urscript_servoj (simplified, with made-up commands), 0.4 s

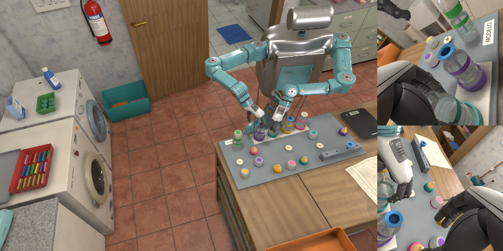R joints 95 71 -81 99 107 -65 -27, 496 -323 1069, 0 0 -100, 62 78 0, 48, tips 15 15 124, 21 78 126, 4 78 125. L joints 86 -9 -93 84 46 -71 68, 440 -185 956, 0 0 -100, -84 54 0, 44, tips 15 -16 124, 22 -74 126, 4 -75 125. Torso joints 322. Base. Camera 1315 -613 2063, -64 -5 -76, 3 100 -9
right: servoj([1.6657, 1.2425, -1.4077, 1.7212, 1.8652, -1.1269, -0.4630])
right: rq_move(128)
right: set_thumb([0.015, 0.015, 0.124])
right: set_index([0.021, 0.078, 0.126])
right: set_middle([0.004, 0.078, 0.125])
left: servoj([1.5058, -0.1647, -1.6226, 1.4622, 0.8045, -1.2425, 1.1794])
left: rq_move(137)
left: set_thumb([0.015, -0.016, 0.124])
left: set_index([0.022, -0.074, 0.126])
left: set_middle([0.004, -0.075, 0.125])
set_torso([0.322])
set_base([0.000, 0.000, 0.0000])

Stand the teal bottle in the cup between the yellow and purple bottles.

right: servoj([1.6650, 1.2291, -1.4101, 1.7330, 1.8432, -1.1143, -0.4230])
right: set_thumb([0.015, 0.015, 0.125])
right: set_index([0.021, 0.079, 0.126])
left: servoj([1.5079, -0.1644, -1.6210, 1.4636, 0.8061, -1.2452, 1.1793])
left: rq_move(134)
left: set_thumb([0.015, -0.014, 0.124])
left: set_index([0.022, -0.075, 0.126])
left: set_middle([0.004, -0.076, 0.125])
